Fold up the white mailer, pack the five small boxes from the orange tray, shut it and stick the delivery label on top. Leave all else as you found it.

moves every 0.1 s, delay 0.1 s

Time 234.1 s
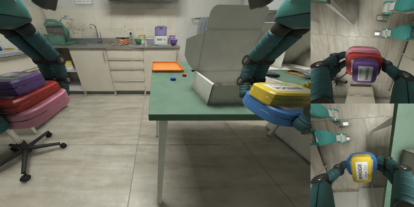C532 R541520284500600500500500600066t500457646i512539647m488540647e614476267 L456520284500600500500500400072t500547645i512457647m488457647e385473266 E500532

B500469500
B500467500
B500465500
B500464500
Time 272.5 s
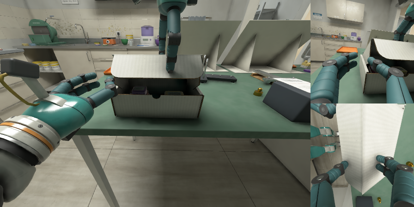C532 R506513319500600500497500600066t500458646i512541646m488540646e575466288 L465523312515490598599495485024t500521645i512480646m488480647e406544201 E500532

L475496526483500500500e460476544
L481495530477499500500e460468561
L484496533473499502500e468462569
L488496534471499506500e478457573
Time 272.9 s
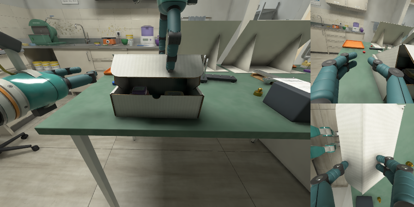C532 R506513319500600501497499600066t500458645i512541647m488540646e575466288 L453522322515512598599491486024t500522645i512480646m488480647e392535215 E500532

L491498531470498509500e491457571
L494498528470498510500e503460567
L497499527470498511500e514463562
Rt500502501 L499499529471499510500t500507500i500493500m500493500e523464559
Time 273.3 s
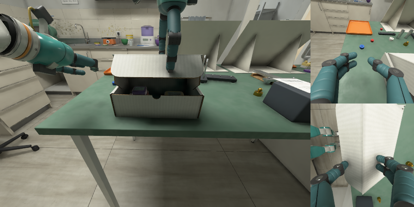C532 R506513319500600501497499600066t500458645i512541647m488540646e575466288 L448521336508553584600498491024t500522645i512480646m488480647e387517245 E500532

L503498533471499508500t500515500i500484500m500485500
L507501534472500506500t500521500i500478500m500478500
L512500533476500503500t500517500
L515502531479500500500
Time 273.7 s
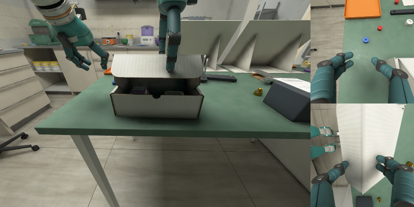C532 R506513319500600500497500600065t500458646i512541646m488541646e575466288 L449522347500581558599507492042t500531646i512471647m488471647e400502270 E500532

L520503527482500499500
L531507521488499500500
L542511514493499500500
L548513507495500500500
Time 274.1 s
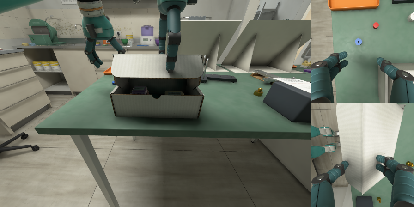C532 R506512319500600500497500600065t500458646i512541647m488541646e575466288 L459523360499596529599504489069t500544646i512457646m488457647e421491283 E500532

L549513503496500500500
Rt500502499 L548514500497499500500
L543514497498499500500
L532515493499500500500
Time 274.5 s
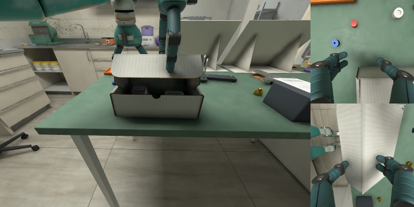C532 R506512319500600500497500600065t500458646i512541647m488541646e575466288 L478529361499597522599503489069t500544646i512457646m488457647e441487287 E500532

Rt500501500 L520516489e507508497
L511518485
L506515486
L503510491
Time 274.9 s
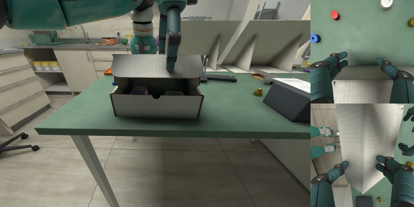C532 R506513319500600501497499600065t500458645i512541647m488541646e575466288 L491535357499598521599503489069t500544646i512457646m488457647e446490285 E500532

hold
hold
R499503499506501500500m500498500 L501499499499502500500
R498505497513502500500m500495500 L503499498499504500500
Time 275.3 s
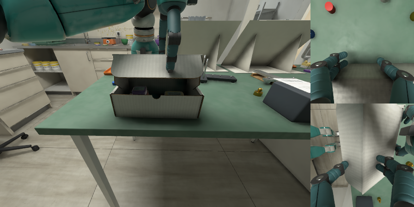C532 R506513319500600501497499600065t500458645i512541647m488541646e575466288 L492539354499598521599503489069t500544646i512457646m488457647e445493285 E500532

R499507496516503500500t500500501 L504499497500504499500
R499507496517504500500m500492500 L503499497500504499500
R499507497517503500500t500504500i500497500m500498500
R499507498517502499500t500507499i500495500m500498500
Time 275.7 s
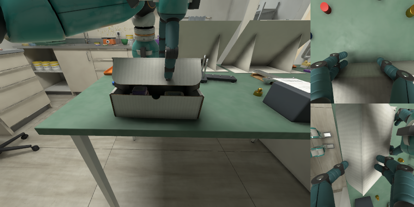C532 R506515318501597523502477597064t500458646i512541647m488536646e579467287 L493538353501598520599502484069t500544646i512457646m488457647e445494284 E500532

R499506500517502499500t500508499m500499500 L501500500500501500500
R499505502517501500500t500507500i500495500m500497500e501500500
R500505504517500500500t500506500i500495500m500496500e501500500
R500505504516500499500
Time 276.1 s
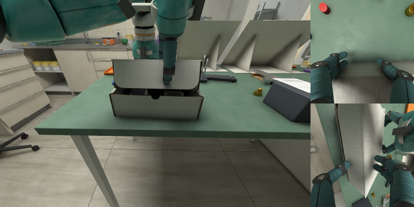C532 R506517318502590544504456590055t500463645i512537647m488534646e580467287 L493538353501598520598503483069t500544646i512457646m488457647e445493285 E500532

R500505501
R500506499
R500507498t500505499i500496499m500495499
R500509497499500500500 Lt500501500
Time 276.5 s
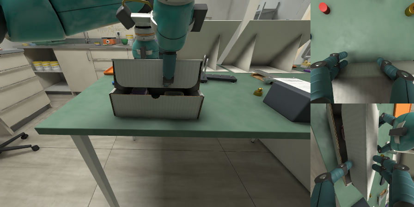C532 R506518319502581559503441581047t500467645i512533647m488531646e580468287 L493538353501598520598502483069t500544646i512457646m488457647e445493285 E500532

R500509496
R500509496498500500500t500503500m500496500
R500509497496500500500t500501500i500499500m500499500
R500508497494500500500t500499500i500501500m500501500
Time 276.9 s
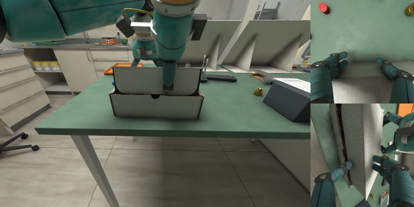C532 R505521317502581558504442581046t500468645i512532646m488531646e580470287 L493538353501598520598502483069t500544646i512457646m488457647e445493285 E500532

R500504496491500500500
R500501496488500500500i500501500
R500501495486500500500
R500500495485500501500t500499500m500499500
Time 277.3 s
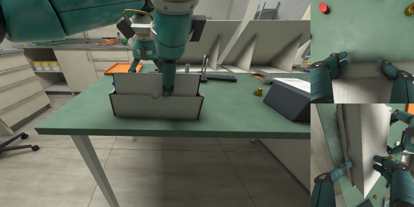C532 R505523315502586550504450586050t500467645i512534646m488534646e580471286 L493538353501598520598502483069t500544646i512457646m488457647e445493285 E500532

R500500496484500501500i500499500
R501500498483500500500 L499499500
R500499500482500500500m500497500
R500498500481500501500i500498500m500496500
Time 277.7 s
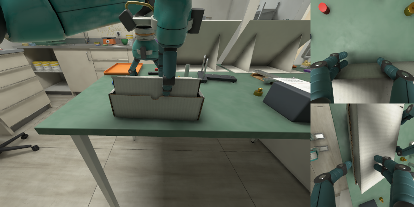C532 R505523313501596527504473596052t500466645i512535646m488535646e580471287 L493538353501598520598502482070t500544646i512457646m488457647e445494285 E500532

R500499500481500501500
R500502500482500501500m500495500
R500504500483500501500
R500507499485500501500
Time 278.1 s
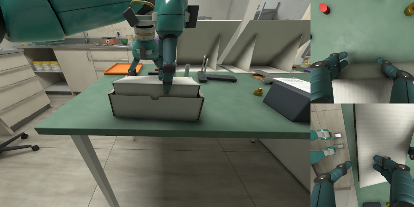C532 R505522312500600501504499600051t500466645i512534646m488534646e577472287 L493538353501598520598502482070t500544646i512457646m488457647e445494285 E500532

R500509498491500501500
R500509498
R500509499499500500500e499501500
R500509499
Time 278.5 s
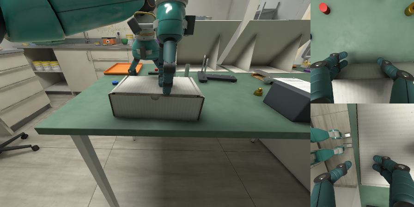C532 R505525312499599487504513599050t500466645i512534646m488532646e575474287 L493538353501598520598502482070t500544646i512457646m488457647e445494285 E500532

hold
R500504499i500501500
Rm500500499
Rm500501500
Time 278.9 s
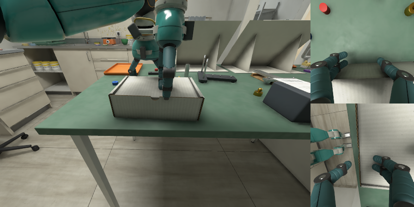C532 R505527312499599487504513599049t500466645i512533646m488531646e575474287 L493538353501598520598502482070t500544646i512457646m488457647e445494285 E500532

R500501499 L500499501
R500493499i500501501m500501501 L500493507
R500483500m500501501 L499485513
R503475500500500500500m500502500 L494473511
R508477498501499500500t500503500i500496500m500496500 L487464503t500496500i500504500m500504500
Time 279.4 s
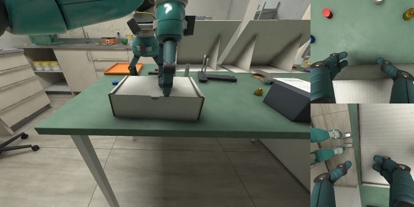C532 R505525311499599486504514599050t500466645i512534646m488532646e575473288 L493536355501598520598502482070t500544646i512457646m488457647e447490286 E500532

R520482491503493503500t500511500i500488500m500489500 L480462493499504501500t500488500i500512500m500512500
R533487485504487506500i500488500 L478466482499509501500t500488500i500512500
R542491481505484507500t500505499i500496499m500496499 L479480469498517502500t500488500i500511500m500511500e461505497
R545494479505484507500t500501500i500498500m500498500 L479492458497524503500t500494499i500504499m500505499e453504494
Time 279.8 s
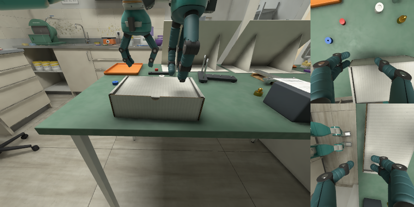C532 R514515308496599490494509599035t500474645i512526647m488525647e586470285 L486519353502598520597503476053t500536646i512466646m488465647e439486287 E500532

R545495479505484507500t500504499i500497499m500497499 L479500452496527503500t500497500i500502500m500503500e448498492
R544495479505483507500t500512497i500490498m500490498 L480503451495527503500t500494498i500504499m500505499e449491491
R545495479505483507500t500501500i500499500m500499500 L480504450495527503500t500487497i500510498m500510498e452484489
R546495480505484507500t500506499i500494499m500494499 L481503450495527503500t500498500i500501500m500501500e455478487
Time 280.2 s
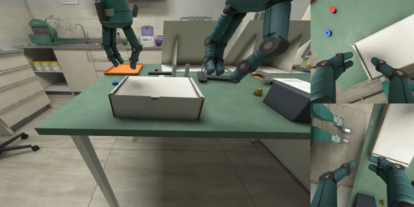C532 R531513300487599496472500596029t500477644i512523646m488522646e610470271 L478517336504599516584506446042t500530645i512470646m488471646e417486284 E500532

R545495480505484507500t500495503i500503502m500504502 L481502450495527503500t500504501i500499501e460475485
R545496480505484507500i500502501m500503501 L481503450494527503500e466484484
R545494481505484507500 L481502451495527503500t500504501e471494484
R545495481505484507500t500498500 L481504451495527503500e474499483
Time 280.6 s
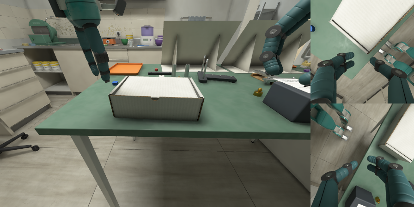C532 R551511292476597500450488585022t500480645i512520646m488519646e630465248 L469518315504599510555506417036t500527645i512473646m488474646e399477277 E500532

R544495481505484507500 L481503452495526503500e476499483
R542495482505484506500 L483501455496524502500e478491484
R535497486504487505500 L486503463496520502500e482486487
R526497490503490504500 L490501474497514502500e488489491
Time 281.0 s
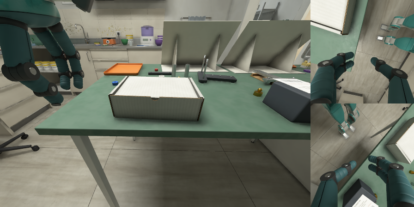C532 R573509282464593501431473568028t500477645i512522646m488522646e637448221 L460519291501600503514503401039t500529645i512472646m488473646e388475270 E500532

R514498495 L495500487498508501500e494495495
R505500499
L500501500499500500500
hold
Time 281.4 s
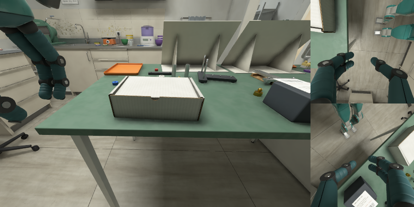C532 R580508279461592500427469561028t500477645i512522646m488522646e635440213 L457520284499600500500500400039t500529645i512472646m488473646e385472267 E500532

hold
B499499501
B499496503
B498493506
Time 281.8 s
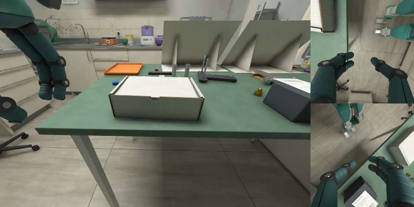C532 R580508279461592500427469561028t500477645i512522646m488522646e635440213 L457520284500600500501500400039t500529645i512472646m488473646e385472267 E500532

B497490509
B496487511
B495485514
B494483516
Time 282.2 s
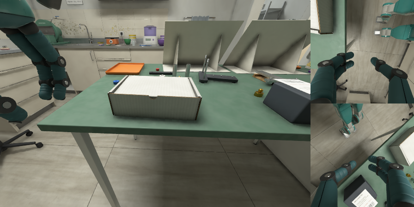C532 R580508279461592500427469561028t500477645i512522646m488522646e634440213 L457520284500600500501500400039t500529645i512472646m488473646e385472268 E500532

B493480518
B492477520
B492475522
B491473524
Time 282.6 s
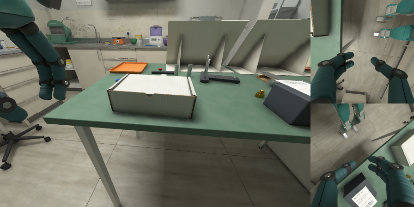C532 R580508279461592500427469561028t500477645i512522646m488522646e634440212 L457520284500600500501500400039t500529645i512472646m488473646e384472269 E500532

B491471525
B490469527
B490467529
B489466531
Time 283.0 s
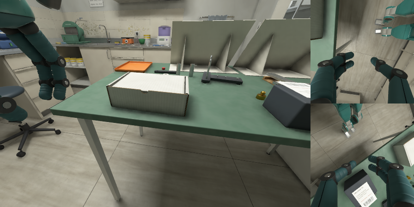C532 R580508279461592500427469561028t500477645i512522646m488522646e633440212 L457520284500600500501500400039t500529645i512472646m488473646e384472269 E500532

B489464532
B488463533
B488462533
B488462534
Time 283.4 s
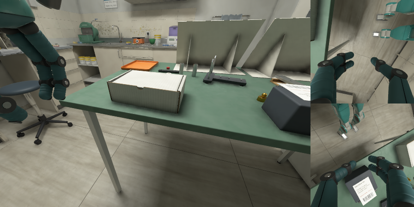C532 R580508279461592500427469561028t500477645i512522646m488522646e635440213 L457520284500600500501500400039t500529645i512472646m488473646e385472267 E500532

B488461534
B488460535
B487460535
B487460535
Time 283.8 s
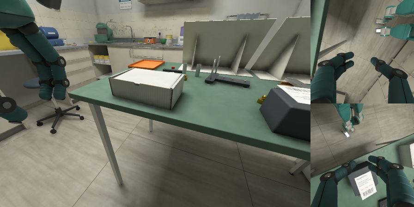C532 R580508279461592500427469561028t500477645i512522646m488522646e635440213 L457520284500600500501500400039t500529645i512472646m488473646e385472267 E500532

B488461535
B488461535
B488461534
B488462533
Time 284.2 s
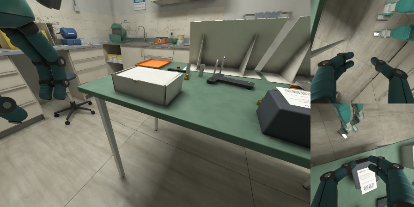C532 R580508279461592500427469561028t500477645i512522646m488522646e633440212 L457520284500600500501500400039t500529645i512472646m488473646e384472269 E500532

B489464533
B489465532
B489466530
B489467529
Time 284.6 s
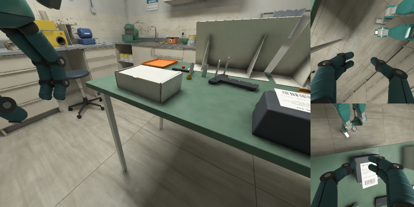C532 R580508279461592500427469561028t500477645i512522646m488522646e633440212 L457520284500600500501500400039t500529645i512472646m488473646e384472269 E500532

B490469527
B491471525
B492474524
B492476522
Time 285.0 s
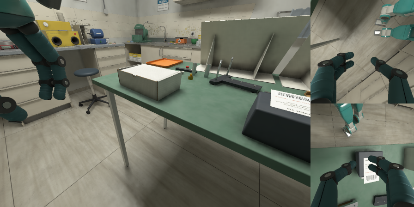C532 R580508279461592500427469561028t500477645i512522646m488522646e633440212 L457520284500600500501500400039t500529645i512472646m488473646e384472269 E500532

B492478520
B493480518
B494482515
B495485513
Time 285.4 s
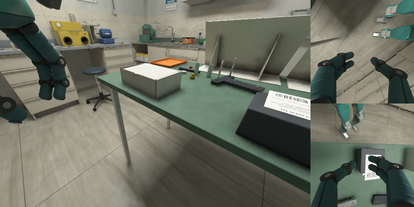C532 R580508279461592500427469561028t500477645i512522646m488522646e634440213 L457520284500600500501500400039t500529645i512472646m488473646e384472268 E500532

B496488511
B497491508
B498494506
B499496503
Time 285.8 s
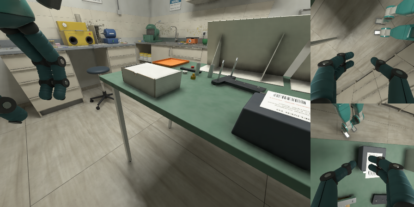C532 R580508279461592500427469561028t500477645i512522646m488522646e634440213 L457520284499600500501500400039t500529645i512472646m488473646e385472267 E500532

hold
hold
hold
hold
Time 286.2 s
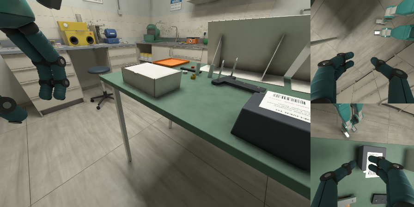C532 R580508279461592500427469561028t500477645i512522646m488522646e635440213 L457520284500600500501500400039t500529645i512472646m488473646e385472267 E500532

E486500
E458500
E427500
E407500
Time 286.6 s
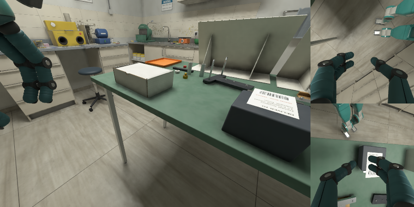C532 R576508284461592497423469556028t500477645i512522646m488522646e635440221 L454520282500600500506500400039t500529645i512472646m488473646e383472260 E497532

E407500
E429500
hold
hold
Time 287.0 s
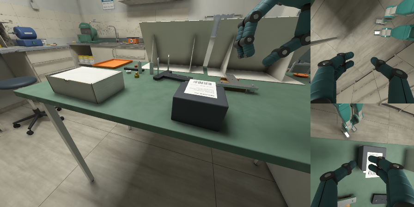C532 R548508310465592482407469522028t500477645i512522646m488522646e627440275 L436520259500600500545500411039t500529645i512472646m488473646e379472212 E473532

hold
hold
hold
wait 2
R500502507500497504500
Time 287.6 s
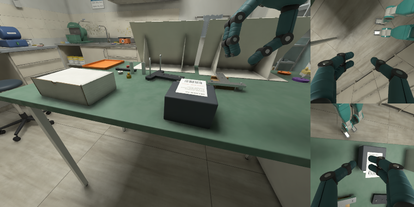C532 R545508311466592481407469518028t500477645i512522646m488522646e625440279 L435520257500600500548500412039t500529645i512472646m488473646e380472207 E471532

R500504515501492508500
R501506523501488513500
R501508530501485517500
R501509534501483519500
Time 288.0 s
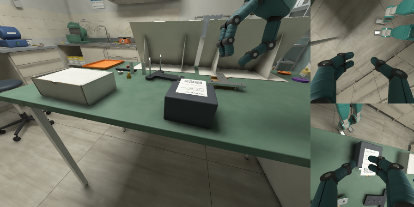C532 R544510319455586476411455505028t500477645i512522646m488522646e625443281 L435520257500600500548500412039t500529645i512472646m488473646e380472207 E471532

R501510535501481520500
R500510536501481520500
R499510536502482520500
R499510535502482520500
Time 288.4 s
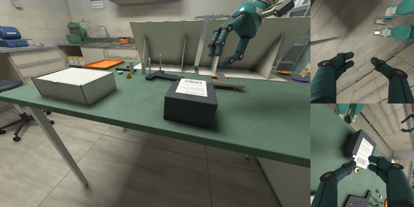C532 R544514334440570462430430482028t500477645i512522646m488522646e622459292 L435520257500600500548500412039t500529645i512472646m488473646e379472207 E471532

R500510532502483518500
R500508526501487514500
R499505518501491509500
R499502509501495505500
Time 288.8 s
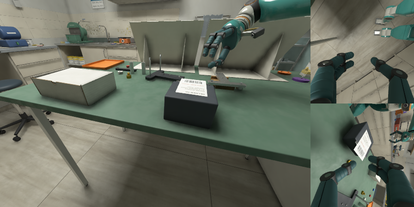C532 R544517345434555449454417469028t500477645i512522646m488522646e609478303 L435520257500600500548500412039t500529645i512472646m488473646e380472207 E471532

hold
hold
R499514497497500503500
R496527493494500507500
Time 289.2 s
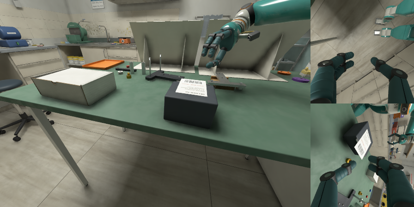C532 R543517347434552446459415467028t500477645i512522646m488522646e604480306 L435520257500600500548500412039t500529645i512472646m488473646e380472207 E471532

R493528491493500508500
R491519490495499507500
R490511489497499504500
R489505490498500502500e504502497
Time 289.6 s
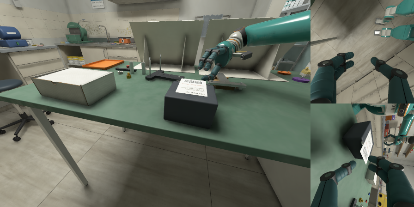C532 R541527343429540442469408474028t500477645i512522646m488522646e602489305 L435520257500600500548500412039t500529645i512472646m488473646e380472207 E471532

R488503490499501502500
R488502490499500502500
R488501491499500501500
R489502491499500501500
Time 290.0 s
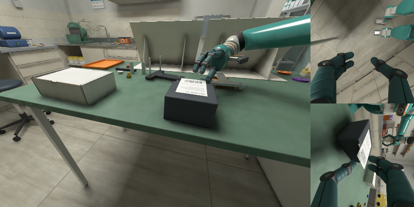C532 R535529338428536441472407477028t500477645i512522646m488522646e604490304 L435520257500600500548500412039t500529645i512472646m488473646e379472207 E471532

R494501494499500501500
R498500498
hold
hold
R499502499t500501500i500499500m500499500
